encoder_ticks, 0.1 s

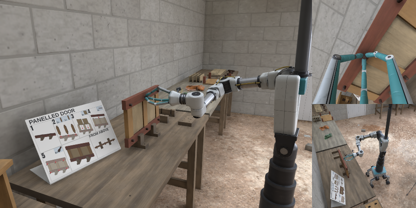R joints 81 13 -103 100 -15 -78 -77, 722 159 1096, 98 20 -4, -4 0 -100, 7, tips 0 -9 198, 9 6 198, -8 5 198. Torso joints 329. Base. Camera -79 1221 1439, 55 -79 -28, -82 -57 0
2970,2192,880,3185,1882,1157,1166,7,0,-9,198,9,6,198,-8,5,198,329,0,0,2048

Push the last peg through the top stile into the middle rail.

2972,2185,881,3150,1887,1180,1170,32,0,16,188,-21,-13,182,23,-13,182,329,0,0,2048
